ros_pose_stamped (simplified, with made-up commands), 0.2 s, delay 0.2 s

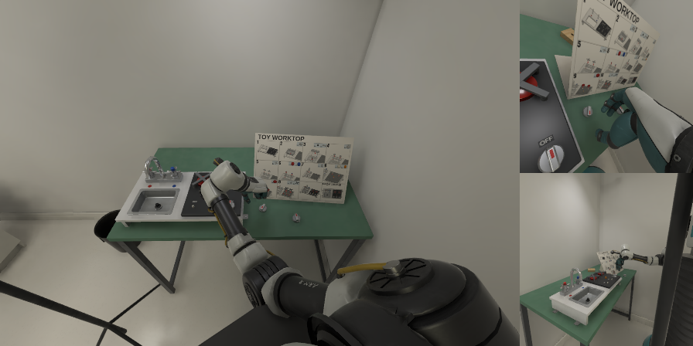R 506 -273 933, 0 1 -100, 10 -99 -1, 33, tips 15 23 124, 24 71 125, 6 71 125, -10 40 66, -21 39 59. Base. Head -30 44. Camera 63 -44 1551, 62 -36 -70, -50 -87 0
pose: {position: {x: 0.5061, y: -0.2733, z: 0.9332}, orientation: {x: -0.999, y: -0.051, z: -0.001, w: 0.004}}
gripper: {position: 0.0334}
thumb: {thumb_x: 0.0154, thumb_y: 0.0226, thumb_z: 0.1244}
index: {index_x: 0.0236, index_y: 0.0708, index_z: 0.1249}
middle: {middle_x: 0.0059, middle_y: 0.0712, middle_z: 0.1254}
ring: {ring_x: -0.0099, ring_y: 0.0402, ring_z: 0.0659}
little: {little_x: -0.0214, little_y: 0.0390, little_z: 0.0594}
base: {forward: 0.0000, left: 0.0000, turn_left: 0.000}
head: {pan: -0.525, tilt: 0.767}

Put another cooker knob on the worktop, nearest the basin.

pose: {position: {x: 0.4820, y: -0.3171, z: 0.9247}, orientation: {x: -0.938, y: -0.345, z: -0.001, w: -0.001}}
gripper: {position: 0.0336}
thumb: {thumb_x: 0.0154, thumb_y: 0.0220, thumb_z: 0.1249}
index: {index_x: 0.0236, index_y: 0.0709, index_z: 0.1249}
middle: {middle_x: 0.0059, middle_y: 0.0711, middle_z: 0.1254}
ring: {ring_x: -0.0099, ring_y: 0.0402, ring_z: 0.0654}
little: {little_x: -0.0212, little_y: 0.0390, little_z: 0.0595}
head: {pan: -0.523, tilt: 0.767}
